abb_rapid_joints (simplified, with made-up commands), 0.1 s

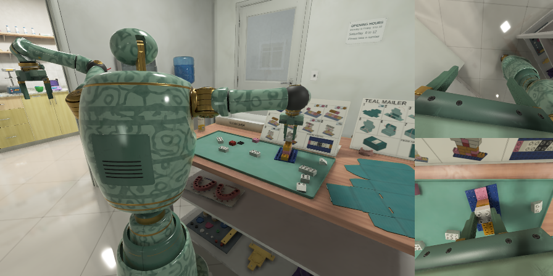R joints 78 100 -74 86 -116 99 -19, 344 -650 98, 0 -1 -100, -42 -91 1, 30. L joints 124 12 63 99 13 136 8, 252 580 335, 0 0 -100, 0 -100 0, 110. Torso joints 246. Base. Camera -642 -295 453, 94 7 -34, 7 -100 -2
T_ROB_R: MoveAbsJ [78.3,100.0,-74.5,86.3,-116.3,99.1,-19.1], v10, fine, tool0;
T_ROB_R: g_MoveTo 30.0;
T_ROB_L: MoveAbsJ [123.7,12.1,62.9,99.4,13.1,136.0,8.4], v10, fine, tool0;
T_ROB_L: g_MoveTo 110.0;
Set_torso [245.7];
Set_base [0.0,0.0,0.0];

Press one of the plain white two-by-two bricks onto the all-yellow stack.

T_ROB_R: MoveAbsJ [78.2,99.9,-75.0,86.2,-115.8,98.1,-18.7], v30, fine, tool0;
T_ROB_R: g_MoveTo 20.2;
